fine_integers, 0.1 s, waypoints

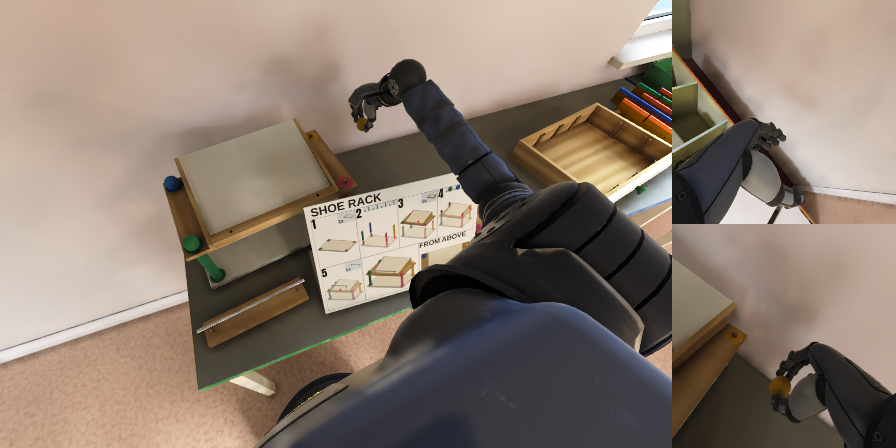R 566 -528 254, 11 -3 -99, 96 -24 12, 25, tips 15 27 124, 24 66 125, 6 67 125, -10 43 56, -22 41 51. L 421 520 308, 62 17 -77, -74 -20 -64, 78, tips 15 -1 124, 21 -93 126, 4 -93 125, -12 -94 122, -28 -95 107. Base. Head -40 56. Camera 104 -46 765, 42 -36 -83, -64 -77 0
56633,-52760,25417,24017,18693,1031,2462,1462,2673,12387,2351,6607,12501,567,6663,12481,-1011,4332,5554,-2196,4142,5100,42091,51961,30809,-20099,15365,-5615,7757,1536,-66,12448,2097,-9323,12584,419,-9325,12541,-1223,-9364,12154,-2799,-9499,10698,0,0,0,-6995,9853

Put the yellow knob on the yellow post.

62593,-47780,25802,22829,20193,1210,1029,1591,3801,12110,2280,5972,12313,650,6188,12301,-1024,4362,5531,-2128,4160,5172,42094,51997,30789,-20167,15359,-5603,7665,1532,-74,12449,2087,-9279,12603,413,-9256,12546,-1216,-9339,12135,-2794,-9522,10748,-1,-1,-1,-6954,9848
